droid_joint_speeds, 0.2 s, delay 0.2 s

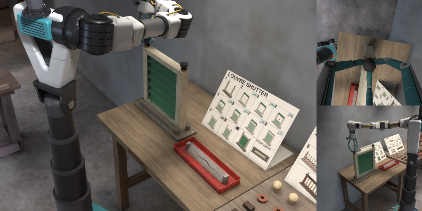R joints 78 18 -75 86 78 -100 110, 625 -8 381, 0 1 -100, 72 -70 -1, 28, tips 0 -21 199, 18 11 199, -16 10 199. Torso joints 517. Base. Camera -870 -965 1206, 71 42 -56, 52 -86 0

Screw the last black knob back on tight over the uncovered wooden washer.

[-0.09, -0.02, 0.12, 0.00, -0.10, -0.08, 1.48, 0.92, 0.000, -0.045, 0.016, 0.053, 0.030, 0.025, -0.056, 0.039, 0.029, 0.000, 0.000, 0.000, 0.00]
